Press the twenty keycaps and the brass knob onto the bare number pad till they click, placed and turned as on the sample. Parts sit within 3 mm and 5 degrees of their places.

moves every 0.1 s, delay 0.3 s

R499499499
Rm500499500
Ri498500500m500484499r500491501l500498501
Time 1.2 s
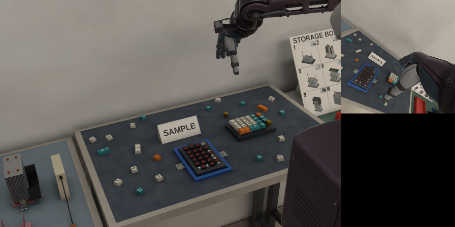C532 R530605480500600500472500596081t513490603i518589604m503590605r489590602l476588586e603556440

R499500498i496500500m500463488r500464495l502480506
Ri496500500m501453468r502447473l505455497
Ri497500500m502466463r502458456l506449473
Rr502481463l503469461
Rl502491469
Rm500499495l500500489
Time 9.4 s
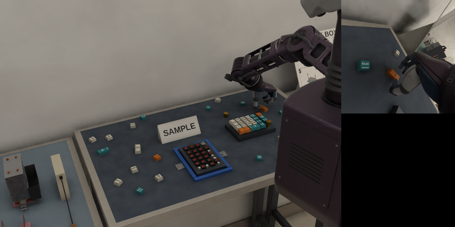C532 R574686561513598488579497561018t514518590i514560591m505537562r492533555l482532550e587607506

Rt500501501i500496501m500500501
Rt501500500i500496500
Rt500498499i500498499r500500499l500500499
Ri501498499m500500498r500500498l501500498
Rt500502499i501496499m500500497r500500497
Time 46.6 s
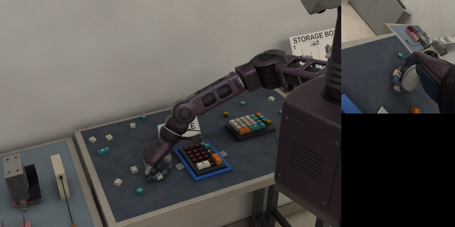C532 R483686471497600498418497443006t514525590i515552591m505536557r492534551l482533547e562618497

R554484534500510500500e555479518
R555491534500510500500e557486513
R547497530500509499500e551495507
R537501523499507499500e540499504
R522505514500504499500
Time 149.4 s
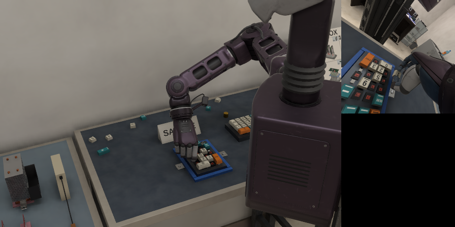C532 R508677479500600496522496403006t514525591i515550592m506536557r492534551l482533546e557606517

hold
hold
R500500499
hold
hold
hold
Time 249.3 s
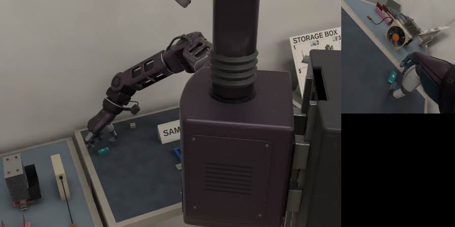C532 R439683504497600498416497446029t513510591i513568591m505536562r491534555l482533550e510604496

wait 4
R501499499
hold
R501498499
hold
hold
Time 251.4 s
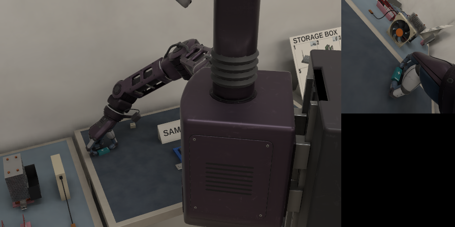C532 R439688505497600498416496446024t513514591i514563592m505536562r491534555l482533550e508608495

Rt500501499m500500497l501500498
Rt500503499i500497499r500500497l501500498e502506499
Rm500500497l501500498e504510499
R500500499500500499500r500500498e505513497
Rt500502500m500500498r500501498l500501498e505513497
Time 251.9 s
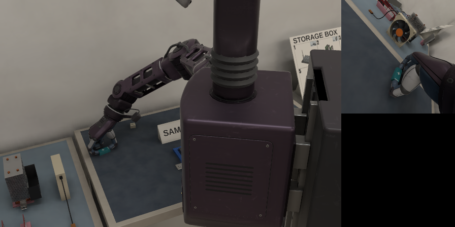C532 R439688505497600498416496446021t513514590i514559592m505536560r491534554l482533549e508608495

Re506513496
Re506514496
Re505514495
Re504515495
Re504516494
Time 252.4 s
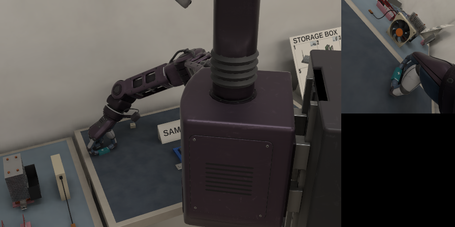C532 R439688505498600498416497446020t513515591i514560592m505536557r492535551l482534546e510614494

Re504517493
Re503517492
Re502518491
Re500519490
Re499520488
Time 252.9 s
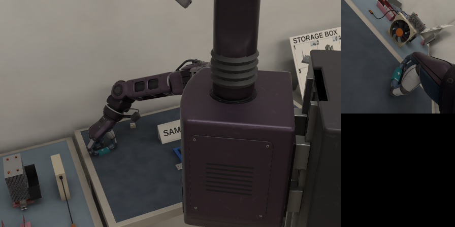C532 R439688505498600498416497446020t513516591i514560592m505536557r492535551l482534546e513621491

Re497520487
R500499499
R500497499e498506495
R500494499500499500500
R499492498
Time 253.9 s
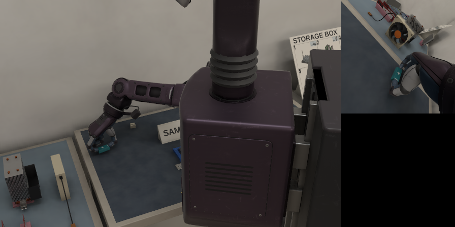C532 R440685504498600498415497448020t513516591i514560592m505536557r492535551l482534546e514632485

R552498489500531500500e569500483
R556499489499534500500e568512468
R561497490499538500500e567516455
R567493490500541499500e564517443
R571488491500543499500e557517433
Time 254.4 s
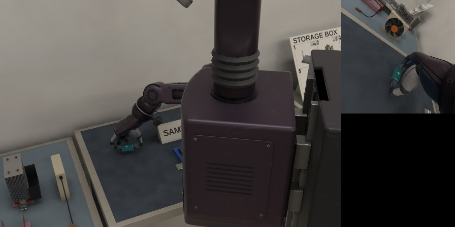C532 R462683501497600500401497489020t513516591i514560592m505536557r492535551l482534546e544628485

R572485491500544499500e547516428
R572488490500544499500e536515424
R571495489500544498500
R563501490499539498500
R551503491499532499500e509502450
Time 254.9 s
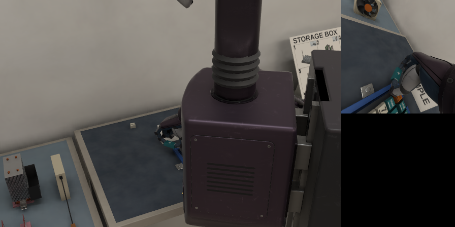C532 R495677497496600502418496557020t513516591i514560592m505536557r492535551l482534546e574636457

R534505494499522499500e505500468
R518508496499512499500
R506508498
R501505498500501499500
hold
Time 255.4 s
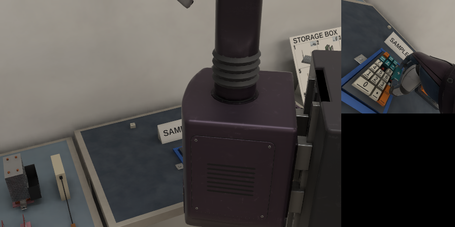C532 R521677494498600503460496591020t513516591i514560592m505536557r492535551l482534546e583639428

hold
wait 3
R498500500
hold
R498501500
hold
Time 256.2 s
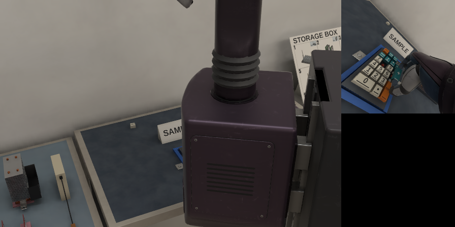C532 R522679493499600503461497592020t513516591i514560592m505536557r492535551l482534546e582640425

hold
hold
R498500498500501500500
hold
R498502498
R499504498
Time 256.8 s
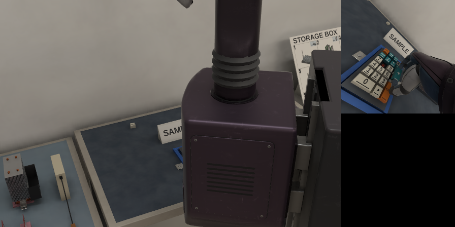C532 R522679494499600503461497592020t513516591i514560592m505536557r492535551l482534546e582640426

R499504499
hold
hold
hold
R499500499t500501499i500498500
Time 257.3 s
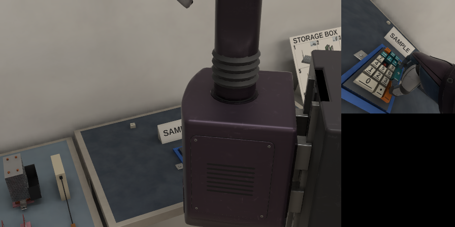C532 R522680493498600503462497593020t513516591i514560592m505536557r492535551l482534546e581641425

Rt500499500i500499500
Rt500498500i500502500
Rt499496500i500504499
R499494499
R500489498499500499500i500502500
R504490490493500497500t500501500i499502500m500500502r500500502l500500501
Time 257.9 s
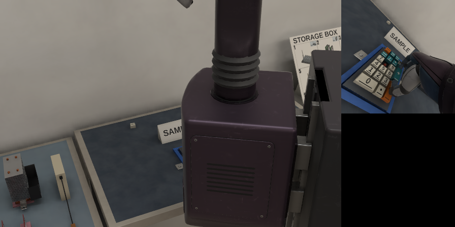C532 R522680493498600503462497592022t513514591i514561592m505536557r492535551l482534546e581641425

R508495483488500495500m500500503
R508499484488500495500t501502500i500501500m500500504l500500501e511485511
R505500488492500496500m500500503r500500502l500500501e510486511
R502500494496500498500m500500502l500500501
Rr500500502l500500501
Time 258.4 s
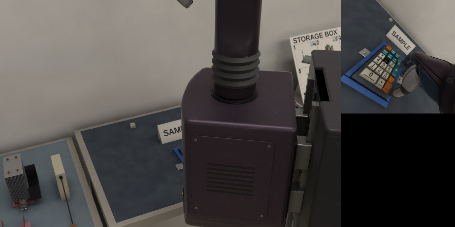C532 R524677489503600492462508592025t513513591i513565591m505536559r492535552l482534547e583638427

Rl500500501
Rl500500501
Rr500499501
R499503499
R498508499l501500501
R498512500
R499515500
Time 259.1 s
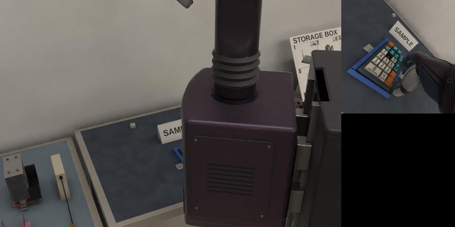C532 R525677486505599487463514592024t514514591i513565591m505536562r492534555l481534549e586634430

R499514499l500499501
hold
R500504498i499503505
R500494497
R500490498i499503506
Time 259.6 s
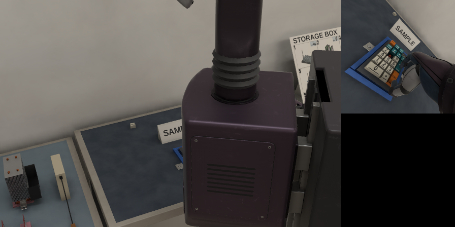C532 R525681487505599489462512592023t514514591i514563588m505536562r492534556l482533550e585636429

R500492499
Ri500500499
Ri501499498
Ri500499498
R498498499t500502500i500498499
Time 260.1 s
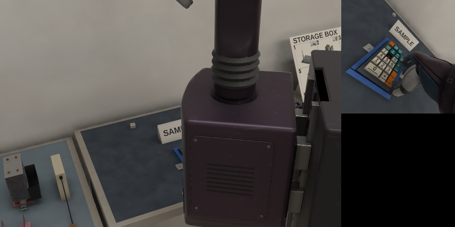C532 R525678487505599487463514592025t514514591i513566594m505536562r492534556l482533550e586635429

R496491501500498500500t500503499i500496499m500500499r500500499l500500499
R491485506500495500500m500500501r500501500
R479484517502488500500t500501499m500501500
R465488527503480500500t500501500m500500501r500500501l501500500
R452494537504473500500i500498500m500500499r500500499
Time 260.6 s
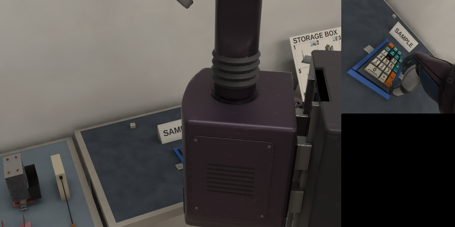C532 R525676487506599487461514591021t514516590i514563591m505536562r492534555l482533550e586634431

R446498541505469500500t500499500i500500501m500500501r500499500
R444499543506467501500t500500501
R443499544506466502500i500501500
R443499544505466503500
R444500544505466503500
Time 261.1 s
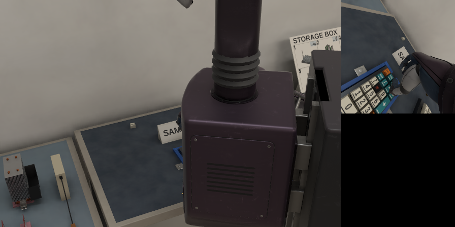C532 R505672503509600496428509569020t514517590i514561592m505537562r492534555l482533550e579631456

R443500544505466504500t500500499
R446501542504468504500
R456503536504474504500m500500499
R467507529503480504500
R474511523502484503500
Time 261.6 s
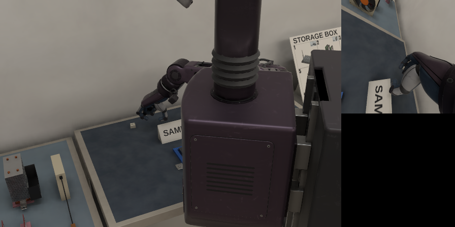C532 R476673526504600508401502517020t514517591i514562591m505537563r492533556l483533550e557621484

R478517517502487503500
R483525511502490502500
R489526505501494501500
R495518501
R499509499501499500500
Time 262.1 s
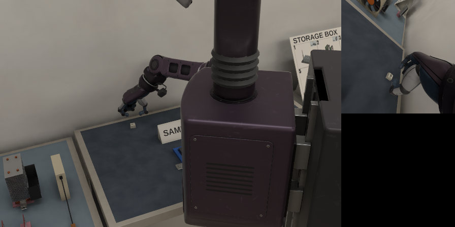C532 R461678539496599511401497486020t514517590i514562591m505537562r492533556l483533550e530621492

R501503499
hold
R500500498500500500500
hold
hold
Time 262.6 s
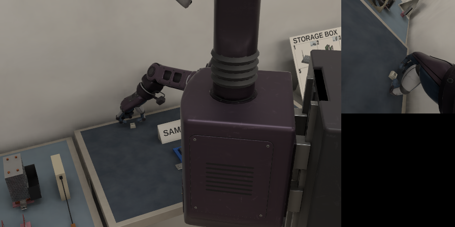C532 R459685540495599512402497481020t514517590i514562591m505537562r492533556l483533550e521626490

R500499499
hold
R500501499t501508500i501492500
R501506498t500504501i500499500r500501500
R502509498t500499500i500499500
R501507498t500506500i500495500
Ri501495500
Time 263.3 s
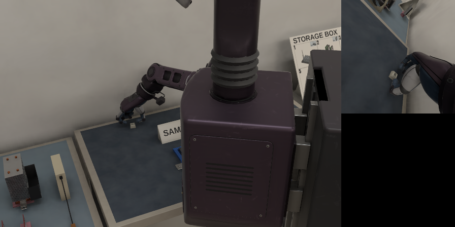C532 R459685540495599511402497481017t514519590i514560591m505537562r492533556l483533550e520626490

Rt501503500i501495500
Rt500501500i500496500
Ri500497500
Rt500502500i500499500
Rt500500499i500498499
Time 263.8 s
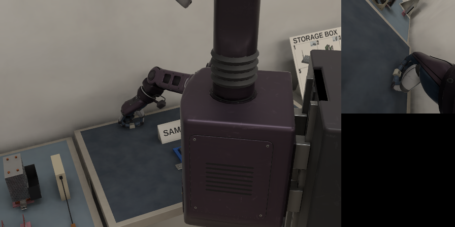C532 R459688540495599511402497481007t514526591i515554592m505537562r492534556l483533550e519627489

Ri500497498m500500498r500500497l500500498
R500498499t501502498i501495498m500500497
R500495499i501496499l500500498
R500492498m500500497r500500498l500500498
R501489498t500503499r500500498
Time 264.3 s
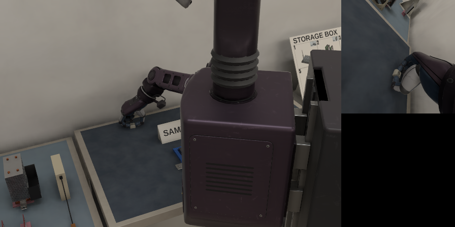C532 R459688540495599511402497481007t514525590i515552591m505537561r492534554l482533549e519627489

R502484497500502501500l500501499
R506481495500505500500i500497499m500500499r500501499l500501499
R514482487500510500500
R520484481500514500500
R524486474499517500500e553487495
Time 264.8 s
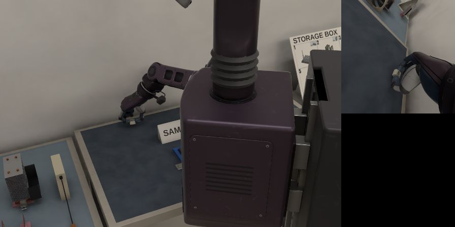C532 R459683540494599512402496483006t515525590i515551592m505537557r492534551l482533546e522626490

R527486470499520500500e552499485
R530486469499523500500e550508477
R536488465500527500500e550515468
R544494460500532499500e548525456
R550502455500537499500e544536443
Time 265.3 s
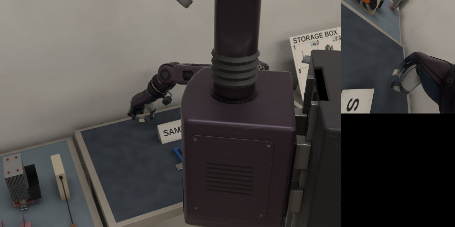C532 R470675529498599512401496511006t515525590i515551592m505537557r492535551l482534546e547620489

R551510454500539500500
R549513454500539500500
R549511454499538499500
R543507458499534499500
R535505465499528499500
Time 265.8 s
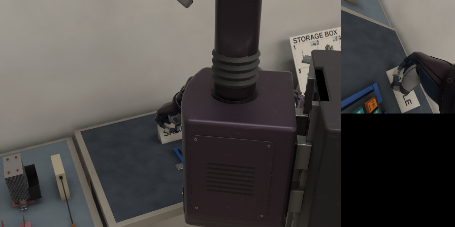C532 R493675509504599512423495564006t515525590i515551592m505537557r492535551l482534546e570633465

R524507475499519499500
R512510486498510498500
R504510494
R500505498499501499500
hold
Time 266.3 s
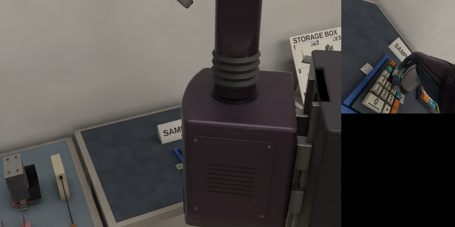C532 R512677493509599509460495592006t515525590i515551592m505537557r492535551l482534546e576644436

hold
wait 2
R499501499
R500502499500501500500
R500503498
R499503499
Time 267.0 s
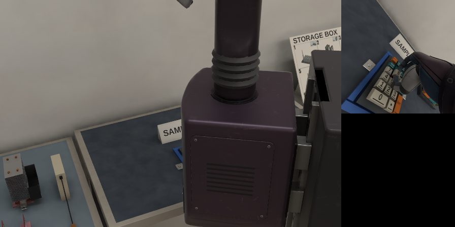C532 R512679492510599508462497592006t515525590i515551592m505537557r492535551l482534546e575645433

hold
hold
R499500499
hold
hold
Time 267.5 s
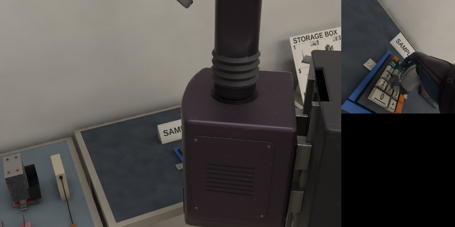C532 R512680492510599508463497593006t515525590i515551592m505537557r492535551l482534546e575646433

Rt500501500i500498499
Rt499500500i500499500
R499501499t500498500i500502500
R499500499t500497500i500503500
R499494499
R499488499499500499500t500499500i499503500m500500501e506492513
R502490495494500497500t500501500m500500503r500500502l500500501e521465542
